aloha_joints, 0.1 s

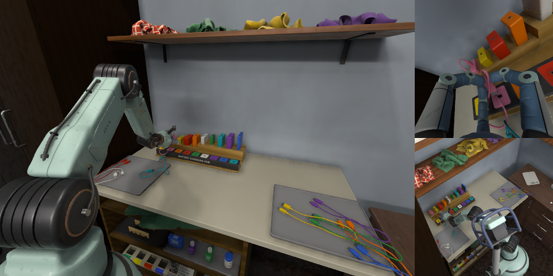R joints -21 50 95 25 -39 146, 715 215 103, 92 8 -39, -34 -35 -87, 9, tips 0 -6 132, 16 8 133, -13 5 132. Torso joints 309. Base. Camera -144 -360 551, 85 35 -40, 38 -93 0
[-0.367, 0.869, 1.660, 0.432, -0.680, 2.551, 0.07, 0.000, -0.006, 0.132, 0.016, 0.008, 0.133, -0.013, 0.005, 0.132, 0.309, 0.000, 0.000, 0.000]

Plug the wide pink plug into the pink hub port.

[-0.370, 0.880, 1.647, 0.456, -0.665, 2.526, 0.00, 0.000, -0.002, 0.129, 0.007, 0.003, 0.128, -0.006, 0.004, 0.128, 0.309, 0.000, 0.000, 0.000]
